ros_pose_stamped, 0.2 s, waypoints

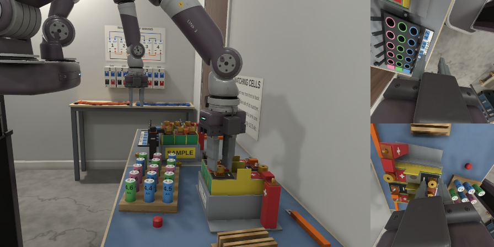R 538 -333 132, 0 0 -100, -96 -29 0, 30. L 336 269 179, 0 0 -100, -99 -12 0, 34. Base. Camera 364 -890 349, 16 96 -21, 99 -15 3
right_pose: {position: {x: 0.5382, y: -0.3333, z: 0.1322}, orientation: {x: 0.803, y: -0.596, z: -0.001, w: 0.000}}
right_gripper: {position: 0.0296}
left_pose: {position: {x: 0.3364, y: 0.2694, z: 0.1788}, orientation: {x: -0.748, y: 0.663, z: -0.001, w: 0.001}}
left_gripper: {position: 0.0339}
base: {forward: 0.0000, left: 0.0000, turn_left: 0.000}

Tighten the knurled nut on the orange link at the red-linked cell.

right_pose: {position: {x: 0.5384, y: -0.3340, z: 0.1322}, orientation: {x: 0.789, y: -0.614, z: -0.001, w: 0.001}}
right_gripper: {position: 0.0351}
left_pose: {position: {x: 0.3365, y: 0.2695, z: 0.1787}, orientation: {x: -0.748, y: 0.663, z: -0.001, w: 0.001}}
base: {forward: 0.0001, left: -0.0003, turn_left: 0.000}
